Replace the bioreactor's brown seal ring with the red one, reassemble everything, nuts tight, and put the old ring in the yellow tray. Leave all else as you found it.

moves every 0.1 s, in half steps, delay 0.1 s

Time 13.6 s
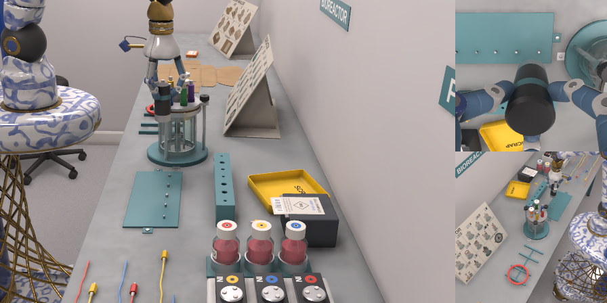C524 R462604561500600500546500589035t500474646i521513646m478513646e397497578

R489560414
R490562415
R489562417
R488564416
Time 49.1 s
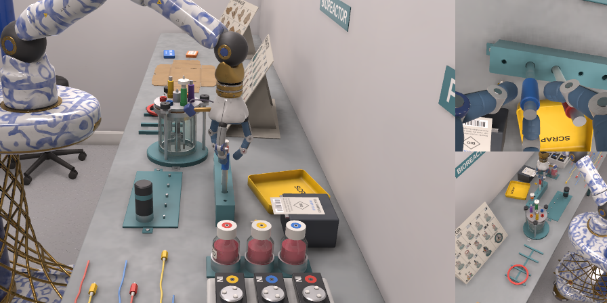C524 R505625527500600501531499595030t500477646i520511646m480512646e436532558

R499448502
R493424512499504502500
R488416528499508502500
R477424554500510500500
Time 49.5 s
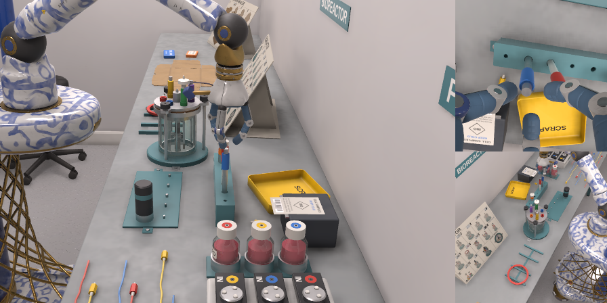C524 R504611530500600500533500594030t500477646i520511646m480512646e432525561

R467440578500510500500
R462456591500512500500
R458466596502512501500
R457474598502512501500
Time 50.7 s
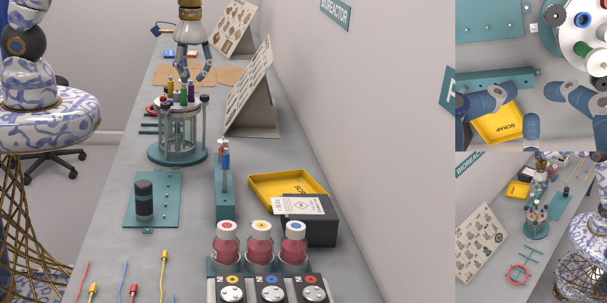C524 R477594590501600500557500582030t500477646i520511646m480512646e402498587

R456492600502512501500
R457496598501510503500
R458502596499510502500
R463516590500510500500
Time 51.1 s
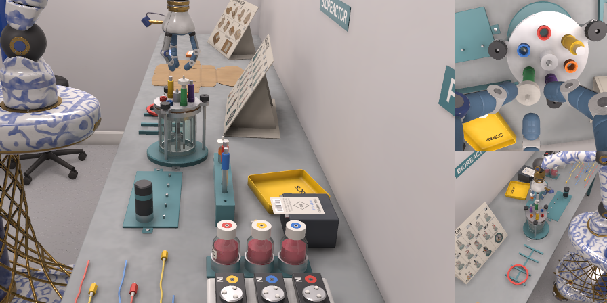C524 R467593611500600499563500577030t500477646i520511646m480512646e396496592

R467532574503510499500
R480554544502508501500
R491568518
R498562503
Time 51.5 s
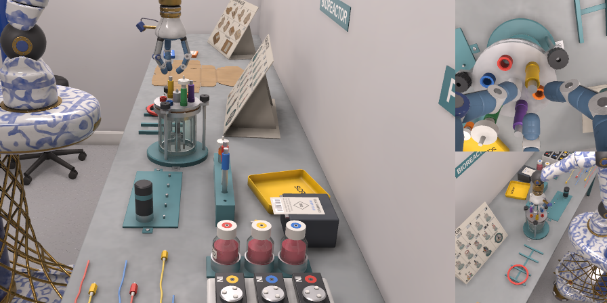C524 R463604621500600499568500574030t500477646i520511646m480512646e399498595

R498546499
R499524497
R501508498
hold
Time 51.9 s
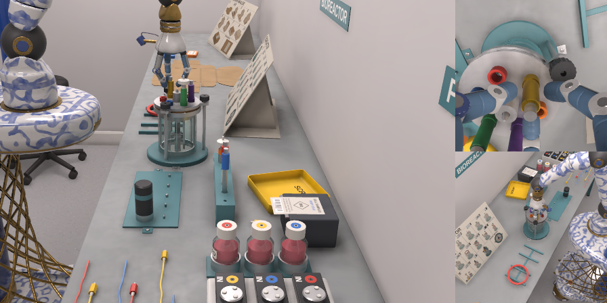C524 R463610621500600500568500574030t500477646i520511646m480512646e402499596

hold
Rt500502500i498499500m502499500
Rt500505500i496498500m504498500
hold
Rt500505500i496498500m504498500
Rt500504500i496498500m504498500
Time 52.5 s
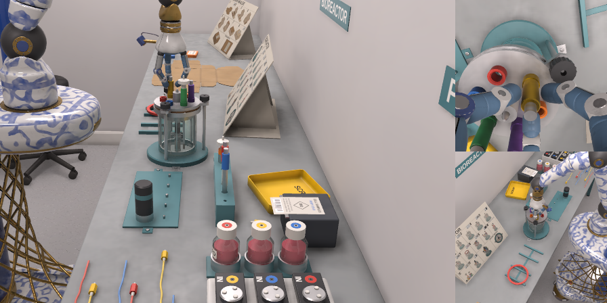C524 R463610621500600500568500574021t500482646i516509646m484510646e402499596

Rt500504500i496498500m504497500
Rt500505500i496498500m504497500
Rt500501500i499500500m504497500
Rt500503499i496498498m503498498
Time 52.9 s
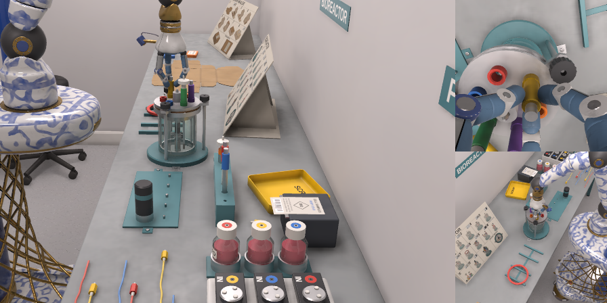C524 R463610621500600500568500574015t500485647i514508647m487508647e402499596

Rt500509495i488493493m511494493
Rt500512494i485491491m514492491
hold
hold
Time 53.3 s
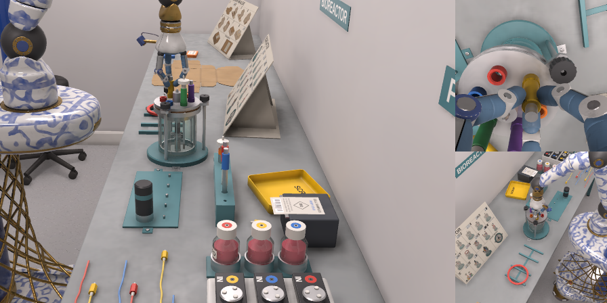C524 R463610621500600500568500574012t500486646i512507646m488507646e402499596

hold
R500478500
R500452500
R500424500
R500404500t500511494
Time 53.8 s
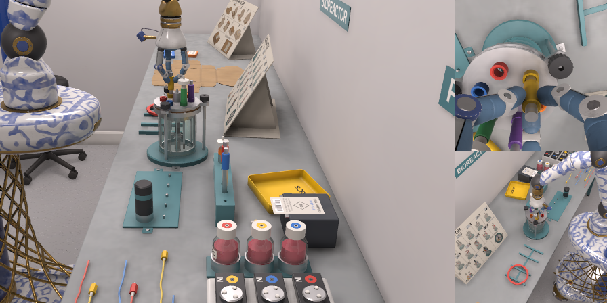C524 R463604621500600500568500574012t500486646i512507646m488507646e398497595

R500394500t500513493i484490490m516491490
R500392500t500514492i482489488m517490489
R502392501t500515492i481488487m518489488
R503392495
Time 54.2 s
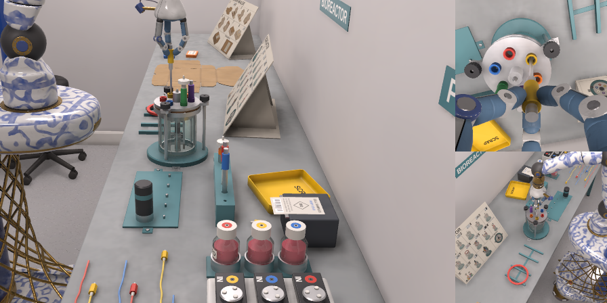C524 R463581621500600500567500574012t500486646i512507646m488507646e389494592

R507398476500498500500i481488488
R512410453500494500500
R520436428499492502500
R530464411499492502500
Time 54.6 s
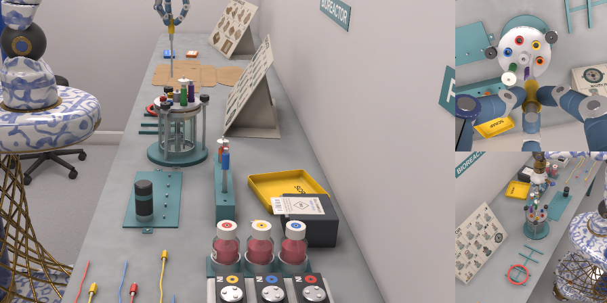C524 R464561615501600500565499576012t500486646i512507646m488507646e387494590

R535494402499492502500
R538518402500494500500
R540536405500494500500
R544544412500492500500
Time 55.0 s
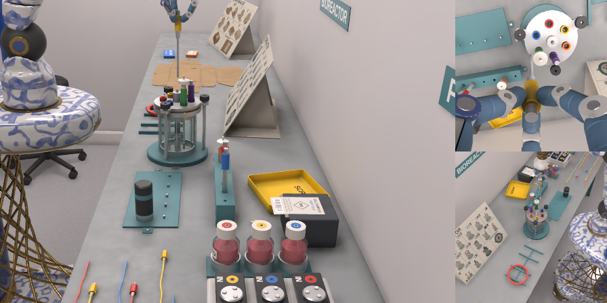C524 R472561594500600501561499579012t500486646i512507646m488507646e392495587

R543552416498492499500
R542558418498494499500
R543560421498494499500e554522488
R545564425498492499500
